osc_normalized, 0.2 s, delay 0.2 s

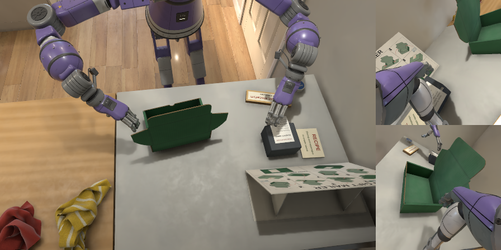R 430 -325 152, 0 -1 -100, 55 83 -1, 96, tips 15 -12 123, 21 106 124, 4 106 125, -12 107 121. L 509 254 134, -1 0 -100, -78 63 0, 96, tips 15 35 108, 21 -128 109, 4 -129 110, -13 -129 107. Base. Camera 951 -199 1030, -44 11 -89, 24 97 -1

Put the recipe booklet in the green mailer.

[0.000, 0.000, 0.000, 0.000, 0.000, 0.000, -1.00, 0.000, 0.000, 0.000, 0.000, 0.000, 0.000, 0.000, 0.000, 0.000, 0.000, 0.000, 0.000, 0.204, 0.203, -0.041, -0.002, 0.001, 0.174, -1.00, 0.000, 0.000, 0.000, 0.000, 0.000, 0.000, 0.000, 0.000, 0.000, 0.000, 0.000, 0.000, 0.000, 0.000, 0.000]
